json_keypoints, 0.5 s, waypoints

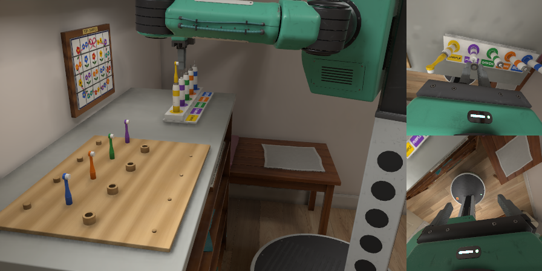R 302 -158 336, 0 0 -100, 0 -100 0, 110. L 588 108 176, 0 0 -100, 38 -92 0, 18. Base. Camera -154 1152 426, 49 -79 -38, -85 -53 2
{"right": {"points": [302.4, -158.0, 456.3, 302.2, -93.1, 336.2, 302.2, -223.1, 336.3]}, "left": {"points": [587.7, 108.3, 296.4, 594.8, 91.1, 176.4, 580.5, 125.9, 176.5]}, "base": [0.0, 0.0, 0.000]}

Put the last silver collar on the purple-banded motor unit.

{"right": {"points": [302.4, -157.6, 456.3, 302.3, -93.0, 336.1, 302.2, -223.0, 336.5]}, "left": {"points": [587.4, 111.3, 291.7, 591.1, 102.1, 171.7, 583.5, 120.6, 171.7]}, "base": [-0.2, 0.1, 0.000]}
